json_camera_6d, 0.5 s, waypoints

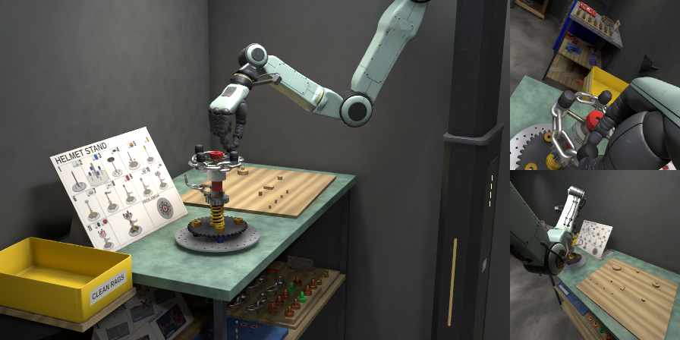R -68 -76 2077, 1 98 21, -64 17 -75, 8, tips 20 38 149, 21 76 150, 8 52 85, -14 49 75. Camera 763, 0 -96 -27
{"arm": {"position": [-0.068, -0.076, 2.077], "rotation": [0.771, 0.129, -0.623, -0.636, 0.167, -0.753], "gripper": 0.008, "thumb": [0.020, 0.038, 0.149], "index": [0.021, 0.076, 0.150], "middle": [0.008, 0.052, 0.085], "ring": [-0.014, 0.049, 0.075]}}

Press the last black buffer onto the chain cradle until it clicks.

{"arm": {"position": [-0.068, -0.081, 2.076], "rotation": [0.771, 0.129, -0.623, -0.636, 0.166, -0.753], "gripper": 0.000, "thumb": [0.020, 0.044, 0.147], "index": [0.021, 0.072, 0.149], "middle": [0.008, 0.053, 0.080], "ring": [-0.014, 0.050, 0.071]}}
